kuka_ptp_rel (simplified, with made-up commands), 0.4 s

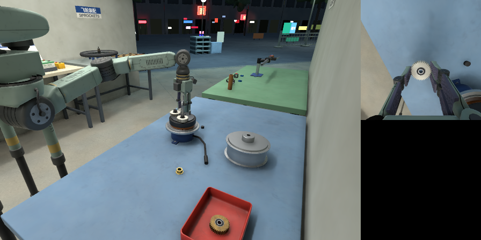R joints -87 101 86 73 80 97 -43, 617 466 861, 0 0 -100, 83 -56 0, 43. Torso joints 570. Base. Camera 851 -433 1234, -24 87 -43, 96 26 0

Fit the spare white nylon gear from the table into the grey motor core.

PTP_REL {A1 3.43, A2 4.51, A3 -5.00, A4 1.24, A5 -3.51, A6 5.44, A7 -2.46}
GRIP(33.8)
SET_torso({t1 1.5})
